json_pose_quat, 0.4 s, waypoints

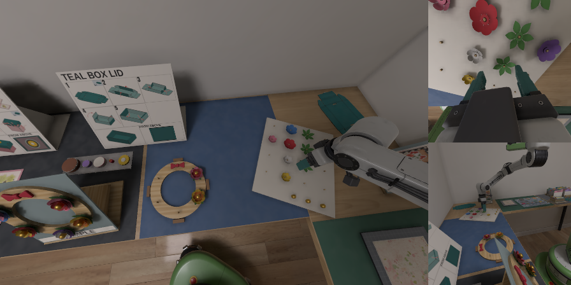R 797 -22 52, -1 0 -100, 70 -72 -1, 67. Base. Head 29 66. Camera 495 223 575, 36 20 -91, 48 -88 0
{"arm": {"position": [0.797, -0.022, 0.052], "rotation": [0.002, -0.927, -0.375, 0.002], "gripper": 0.067}, "base": [0.000, 0.000, 0.000], "head": [0.498, 1.148]}

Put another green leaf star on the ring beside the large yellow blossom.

{"arm": {"position": [0.806, -0.031, 0.041], "rotation": [0.001, -0.927, -0.375, 0.001]}}
